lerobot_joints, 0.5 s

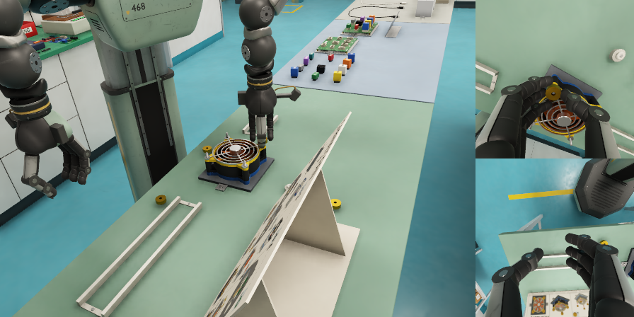R joints 121 79 -124 130 -84 2 25, 366 -386 162, -1 0 -100, -41 91 0, 36, tips 0 -28 145, 23 25 146, 0 26 146, -23 26 147. L joints 107 17 -127 118 -55 3 -35, 407 83 79, -4 1 -100, 76 -65 -4, 20, tips 0 17 145, 23 -12 145, 0 -21 147, -23 -10 145. Torso joints 757. Base. Camera 1059 -462 573, -68 49 -54, 62 78 -8
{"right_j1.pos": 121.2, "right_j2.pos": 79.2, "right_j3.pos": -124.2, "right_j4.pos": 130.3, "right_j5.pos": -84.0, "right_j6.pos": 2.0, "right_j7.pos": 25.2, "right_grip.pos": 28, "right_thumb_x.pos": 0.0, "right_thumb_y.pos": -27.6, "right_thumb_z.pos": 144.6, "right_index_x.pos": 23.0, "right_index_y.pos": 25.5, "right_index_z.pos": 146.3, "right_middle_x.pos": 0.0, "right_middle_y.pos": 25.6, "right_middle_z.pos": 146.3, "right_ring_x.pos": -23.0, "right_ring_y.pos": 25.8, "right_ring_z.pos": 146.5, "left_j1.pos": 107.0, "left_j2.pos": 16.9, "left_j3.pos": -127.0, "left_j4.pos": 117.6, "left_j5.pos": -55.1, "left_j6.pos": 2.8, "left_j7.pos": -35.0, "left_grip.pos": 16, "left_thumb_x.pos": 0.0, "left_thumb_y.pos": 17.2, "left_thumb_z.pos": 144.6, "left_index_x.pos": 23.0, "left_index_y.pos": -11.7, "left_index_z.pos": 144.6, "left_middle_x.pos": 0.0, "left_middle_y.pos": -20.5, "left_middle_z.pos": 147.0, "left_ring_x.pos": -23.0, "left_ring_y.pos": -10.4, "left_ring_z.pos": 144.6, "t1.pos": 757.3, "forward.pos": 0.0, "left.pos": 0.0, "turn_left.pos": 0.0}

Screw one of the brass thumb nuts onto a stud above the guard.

{"right_j1.pos": 121.2, "right_j2.pos": 79.2, "right_j3.pos": -124.2, "right_j4.pos": 130.1, "right_j5.pos": -84.0, "right_j6.pos": 2.0, "right_j7.pos": 25.1, "right_grip.pos": 28, "right_thumb_x.pos": 0.0, "right_thumb_y.pos": -28.1, "right_thumb_z.pos": 144.9, "right_index_x.pos": 23.0, "right_index_y.pos": 25.0, "right_index_z.pos": 146.5, "right_middle_x.pos": 0.0, "right_middle_y.pos": 25.9, "right_middle_z.pos": 146.3, "right_ring_x.pos": -23.0, "right_ring_y.pos": 25.7, "right_ring_z.pos": 146.2, "left_j1.pos": 110.3, "left_j2.pos": 13.9, "left_j3.pos": -130.9, "left_j4.pos": 119.8, "left_j5.pos": -51.1, "left_j6.pos": 0.7, "left_j7.pos": -96.9, "left_grip.pos": 4, "left_thumb_x.pos": 0.0, "left_thumb_y.pos": 8.1, "left_thumb_z.pos": 141.6, "left_index_x.pos": 23.0, "left_index_y.pos": -11.6, "left_index_z.pos": 144.6, "left_middle_x.pos": 0.0, "left_middle_y.pos": -8.9, "left_middle_z.pos": 143.2, "left_ring_x.pos": -23.0, "left_ring_y.pos": -10.2, "left_ring_z.pos": 144.6, "t1.pos": 757.4, "forward.pos": 0.1, "left.pos": 0.1, "turn_left.pos": 0.0}
